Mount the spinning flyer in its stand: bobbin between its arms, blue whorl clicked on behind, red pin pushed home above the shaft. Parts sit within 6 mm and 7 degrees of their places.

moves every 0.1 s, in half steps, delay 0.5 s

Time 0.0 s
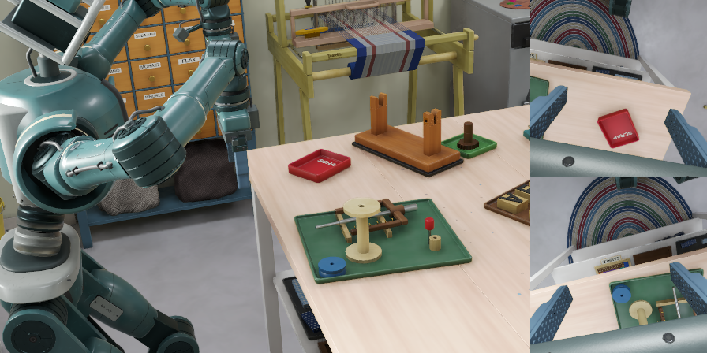C525 R475658588500600500484500599110e448614518 L464650686500600500483500599110e418607745

hold
B503501495
B512502482
B523504464
B533505448
B539506438
B542506434
B540506436
B535505445
B526504458
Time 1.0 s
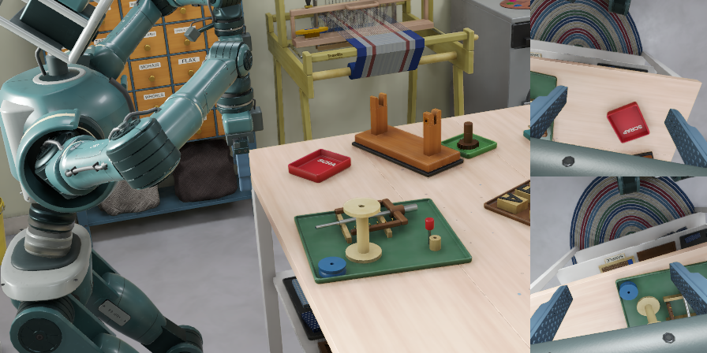C525 R479658582500600500493500600110e446614515 L477650681500600500492500600110e437607744

B516503474
hold
hold
hold
hold
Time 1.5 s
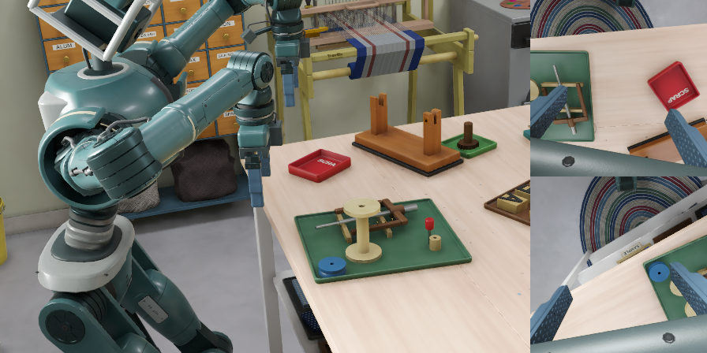C525 R486658567500600500513500599110e440614509 L504650665500600500512500599110e474607736

hold
hold
hold
R503502503 L508506496500498500460
R506502506501502498500 L517514493500496500460
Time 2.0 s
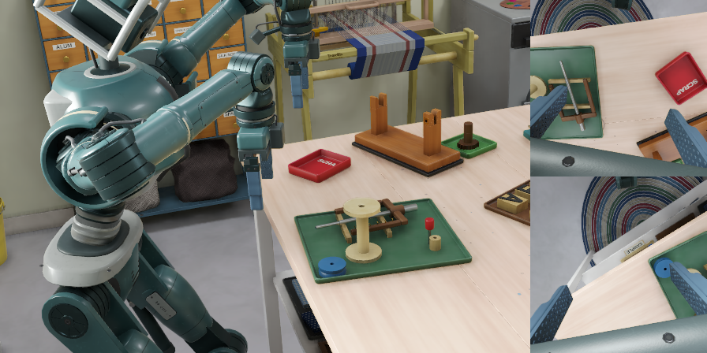C525 R486658565500600500516500599110e439614508 L507650662500600500515500599110e482607733

R510504509499504497500 L531528487498494499460
R513506512497504497500 L546538481498492499460
R520508517497506495500 L561548473498488499460
R523510520500506494500 L571556468496486501460
R523510520499506496500 L573560466496486499462e534520458
R523510522497506495500 L575560469498486499500e533518456
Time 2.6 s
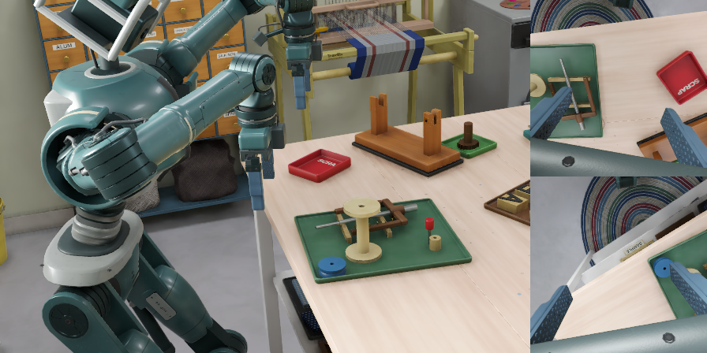C525 R487658566501600500516500599110e439614509 L509651661500600500514500599096e483607732

R523510522498508493500 L577558467496486499500
R523510522498508493500 L578560466496486499500
R523510522498506493500 L575560467496484499500
R524510522498506493500 L573562466496484499500
R526512523498508493500 L573564468497484497500
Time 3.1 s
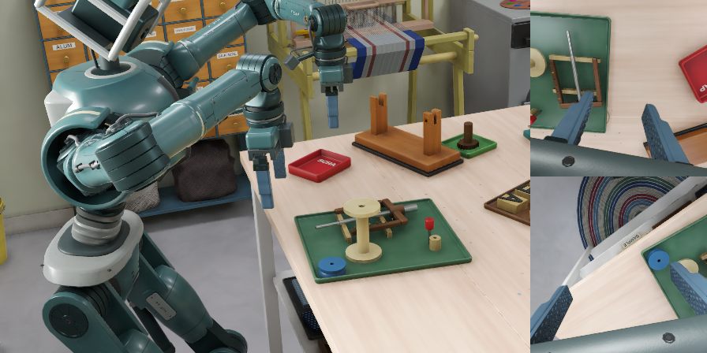C525 R492660570505600499521500598110e444612512 L525664654500600497503503600051e491612723

R526512525498508493500 L570566469497482497500
R524510524498508493500 L558558474496484499500
R523508522497506495500 L546550479496486499500
R518506516497504495500 L532536485496490499500
R512506510499504497500 L519524491499492497500
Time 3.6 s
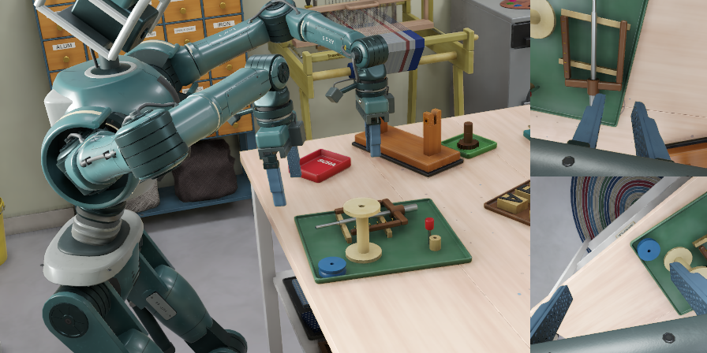C525 R498663576510599496528501596110e451610516 L545680645500600494489506599031e500620709

L509510497499496497500
hold
hold
hold
L499510497
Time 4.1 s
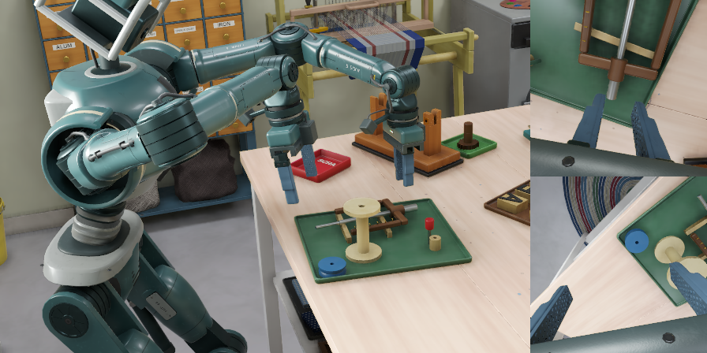C525 R504666582515599492534502594110e457609522 L559695639501600492476508597031e505631696

L499524496
L498542493
L498552493
L500552494
L499546496
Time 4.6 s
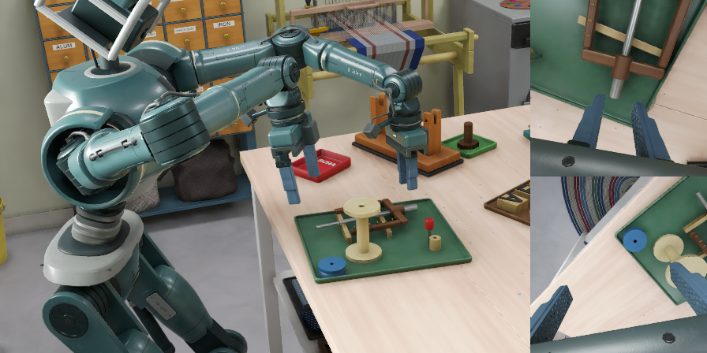C525 R505666582515599492535502594110e458609523 L560696638503600491475509596031e505632696

L501530498
L501518498e500502494
Re497494501
hold
hold
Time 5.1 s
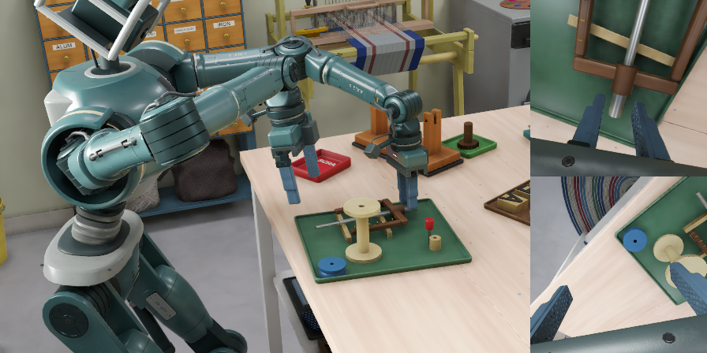C525 R505666582515599492535502594110e458609523 L560708636503600491475509596031e506637694

L500502500500502500469
R500500500
hold
hold
hold
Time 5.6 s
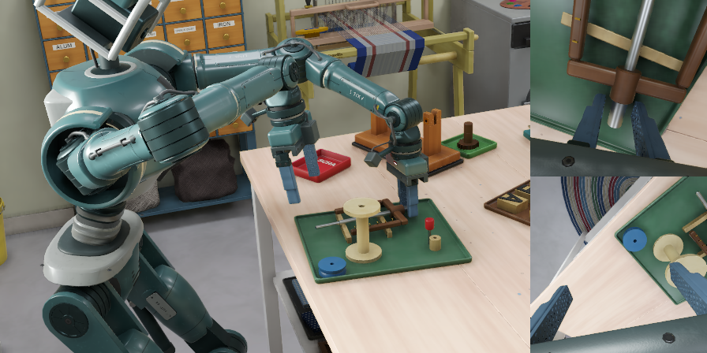C525 R505666582515598492535502594110e458608523 L560711636503600491475509596031e506638692

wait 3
R502500501501500498485 L500494500
R501502503501500498484 L498488499
R505502506 L492478500499498504500
R508502509498502499500 L484472499496496507500
R515504511497506497500 L471470497492492512500
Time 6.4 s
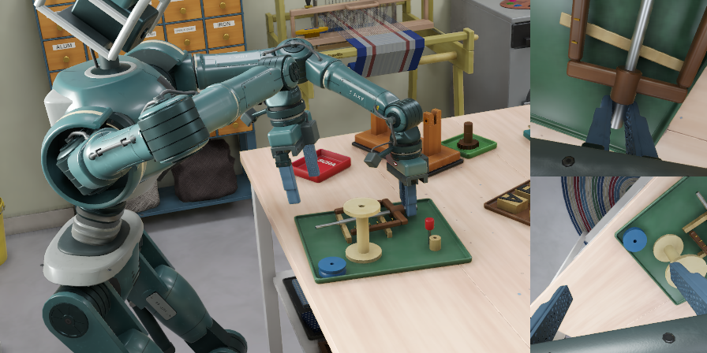C525 R505666582515599492535502594110e458608523 L560711636503600491476509597015e506639692

R521506515497508495500 L459474498491488516500
R524506518498508493500 L452480500487484521500
R528506519498510493500 L451488504483482526500
R529506522498510493500 L460494508483480528500
R529506522498510493500 L469494511483480528500
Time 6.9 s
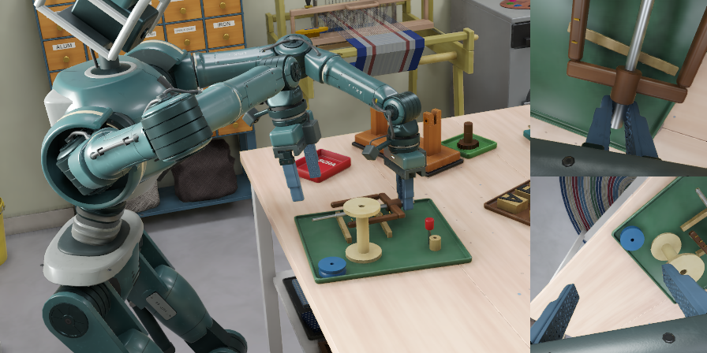C525 R506666584516598491536502593094e459608524 L557707636500599489473510596015e506637694

R529506520498508493500 L478494516481482528500
R529506520498508493500 L488496519482482526500
R529508522496510492500 L495498524483480526500
R528510523496510492500 L499498525483480526500
R528510523498510493500 L503496524481480528500
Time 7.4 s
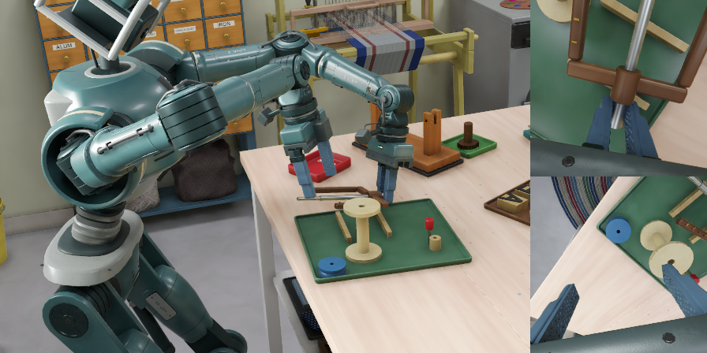C525 R514668589522597487545502589094e465607532 L545703637480594473454515587015e504638705

R526510525498510493500 L503496524483482528500
R523514528498510493500e519496541 L501496523483482526500
R522516530498508493500 L501496523484482524500
R518516529497508495500 L500496521485482522500
R515516526497506495500 L497496516487486521500
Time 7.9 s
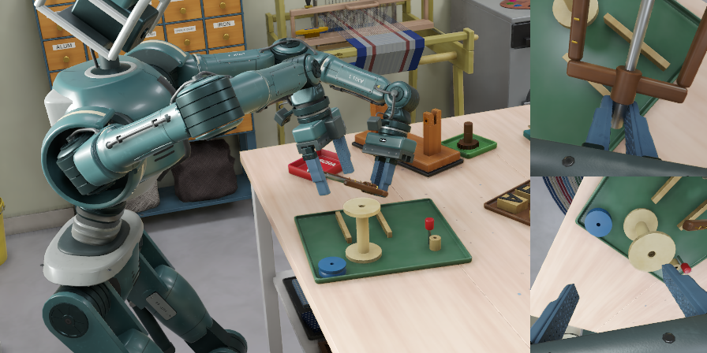C525 R521670594526595483552502586094e470607538 L544702643466583456437515576015e503643711

R511512518499504496500 L496496511491490514500
R507506513499504497500 L496498507493494508500
hold
R499502502
L500498500
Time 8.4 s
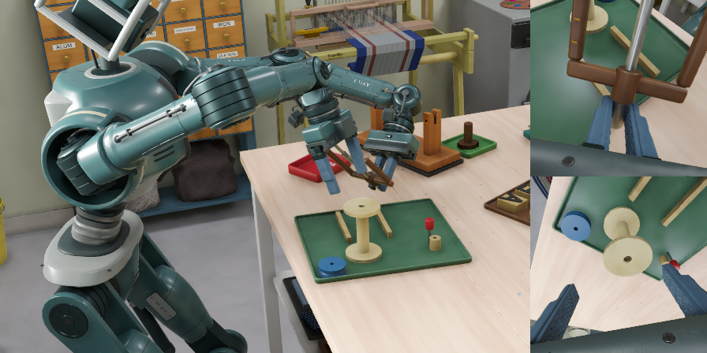C525 R527674602529593478559501581094e475607549 L544701649458567438423509563015e501650715

hold
hold
hold
R503510497
R508522494 L500500500499500502500
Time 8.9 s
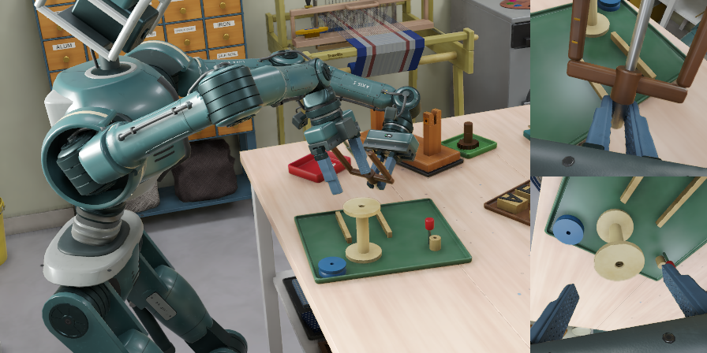C525 R528675604530593477561500580094e477607553 L543701650457562434420507560015e500652717

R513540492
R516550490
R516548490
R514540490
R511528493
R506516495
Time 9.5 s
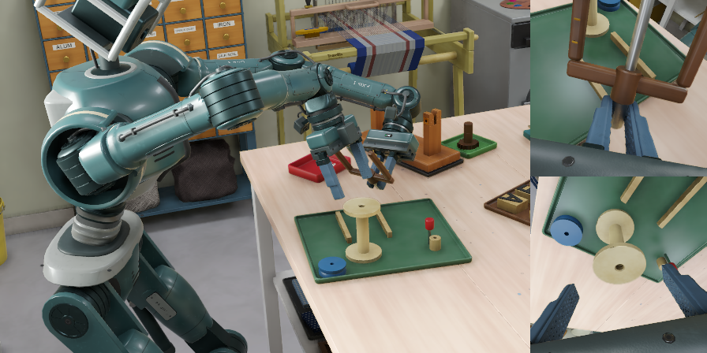C525 R530680603530593477561500580094e478610552 L544701650456561434420507560015e500652716

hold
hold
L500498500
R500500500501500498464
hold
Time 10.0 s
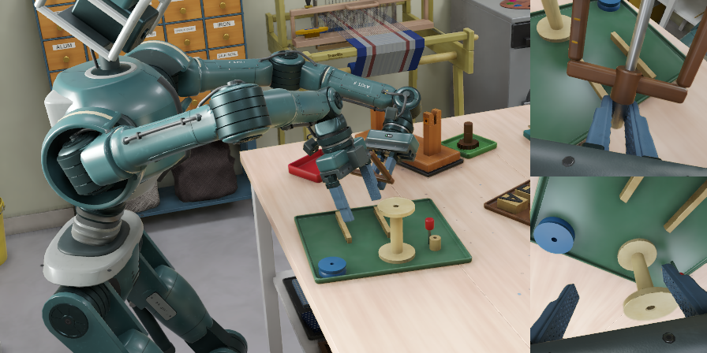C525 R533689601530593477561500580094e480615552 L544701650456561434420507560015e500652716

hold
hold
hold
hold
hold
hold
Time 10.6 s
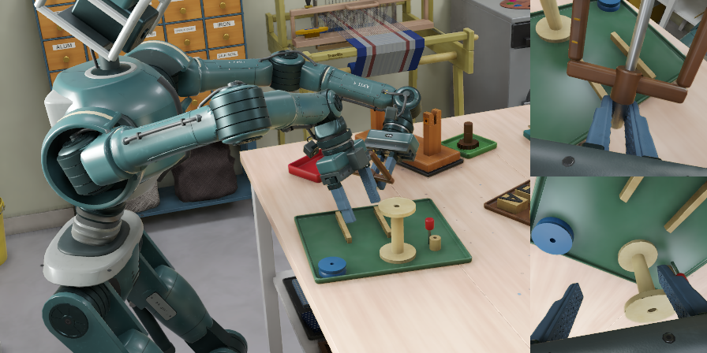C525 R533690601531592477560500580080e480615552 L543701650456561434420507560015e500652716

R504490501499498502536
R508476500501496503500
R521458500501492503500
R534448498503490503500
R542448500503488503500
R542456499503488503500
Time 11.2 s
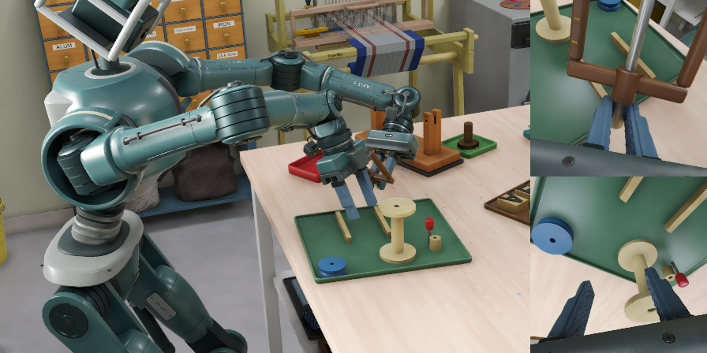C525 R533690601531592477560500580058e480615552 L544701650456561434420507560015e500652716

R535472501501488503500
R525490499501492503500
R513498500
hold
hold
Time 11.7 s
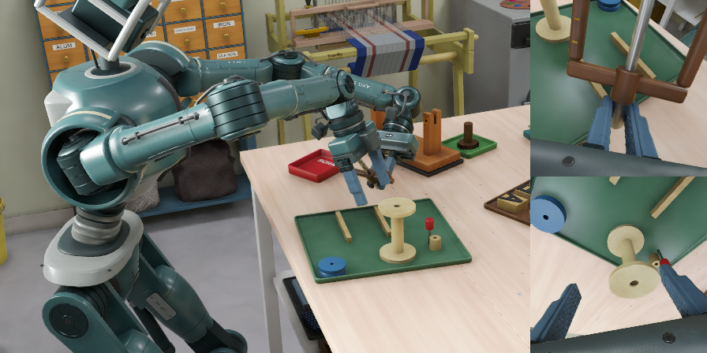C525 R539679601530594481555500584094e480613552 L543701650456561434420507560015e500652716

R503510499
R508524496
R513540493
R515548492
R515548492
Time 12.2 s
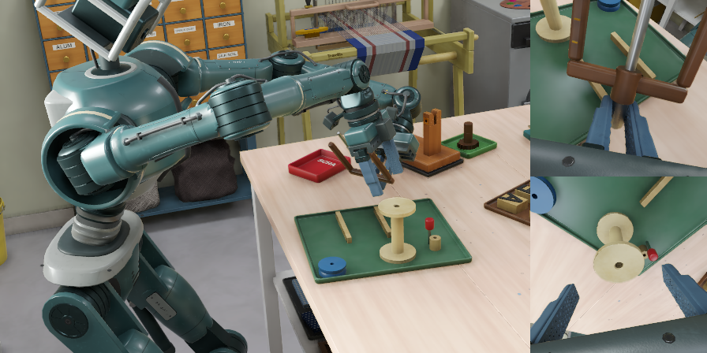C525 R545676600529594484549500587094e480614553 L544701650456561434420507560015e500652716

R513540492
R508528494
R505516497
hold
R500502500
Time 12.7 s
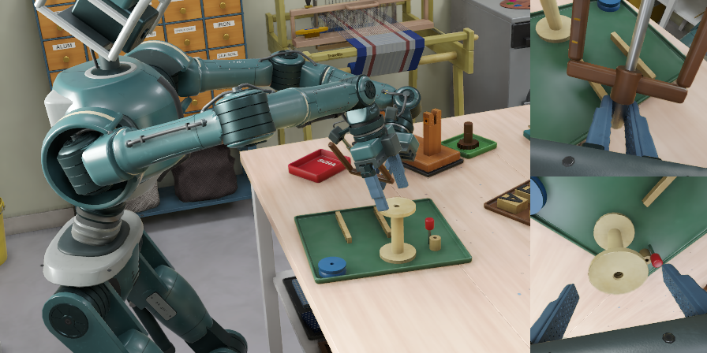C525 R548684599529594483550500587094e482618554 L544701650456561434420507560015e500652716

R500500500500500500464
hold
hold
hold
hold
